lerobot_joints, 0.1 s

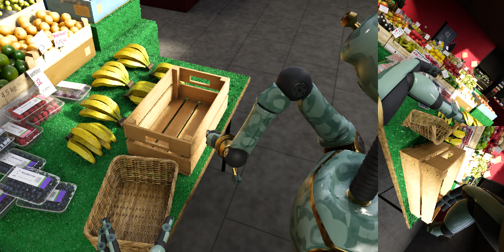R joints 144 -6 29 119 92 75 -104, 377 -218 212, -15 -86 -49, 99 -11 -11, 38, tips 12 14 104, 18 64 106, 4 65 106. L joints 144 104 70 128 94 32 -84, 388 239 430, 47 -88 2, -88 -47 -3, 81, tips 13 10 103, 18 -89 104, 3 -89 105. Torso joints 540. Camera 209 458 887, 29 -68 -67, -92 -39 0
{"right_j1.pos": 143.5, "right_j2.pos": -5.9, "right_j3.pos": 29.0, "right_j4.pos": 119.0, "right_j5.pos": 92.0, "right_j6.pos": 74.6, "right_j7.pos": -104.4, "right_grip.pos": 47, "right_thumb_x.pos": 12.1, "right_thumb_y.pos": 13.9, "right_thumb_z.pos": 104.3, "right_index_x.pos": 17.7, "right_index_y.pos": 64.3, "right_index_z.pos": 105.5, "right_middle_x.pos": 3.5, "right_middle_y.pos": 64.9, "right_middle_z.pos": 105.6, "left_j1.pos": 144.4, "left_j2.pos": 104.1, "left_j3.pos": 70.1, "left_j4.pos": 127.9, "left_j5.pos": 93.6, "left_j6.pos": 31.8, "left_j7.pos": -83.7, "left_grip.pos": 100, "left_thumb_x.pos": 12.7, "left_thumb_y.pos": 10.2, "left_thumb_z.pos": 103.3, "left_index_x.pos": 17.8, "left_index_y.pos": -89.0, "left_index_z.pos": 104.3, "left_middle_x.pos": 3.4, "left_middle_y.pos": -89.5, "left_middle_z.pos": 105.3, "t1.pos": 540.2}

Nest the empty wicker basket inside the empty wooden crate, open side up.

{"right_j1.pos": 145.7, "right_j2.pos": -3.5, "right_j3.pos": 34.1, "right_j4.pos": 118.1, "right_j5.pos": 87.6, "right_j6.pos": 68.6, "right_j7.pos": -99.3, "right_grip.pos": 48, "right_thumb_x.pos": 12.2, "right_thumb_y.pos": 13.5, "right_thumb_z.pos": 104.4, "right_index_x.pos": 17.7, "right_index_y.pos": 64.5, "right_index_z.pos": 105.5, "right_middle_x.pos": 3.6, "right_middle_y.pos": 65.1, "right_middle_z.pos": 105.7, "left_j1.pos": 144.4, "left_j2.pos": 104.1, "left_j3.pos": 70.1, "left_j4.pos": 127.9, "left_j5.pos": 93.6, "left_j6.pos": 31.8, "left_j7.pos": -83.7, "left_grip.pos": 100, "left_thumb_x.pos": 12.7, "left_thumb_y.pos": 10.2, "left_thumb_z.pos": 103.3, "left_index_x.pos": 17.8, "left_index_y.pos": -89.0, "left_index_z.pos": 104.3, "left_middle_x.pos": 3.4, "left_middle_y.pos": -89.4, "left_middle_z.pos": 105.3, "t1.pos": 540.2}
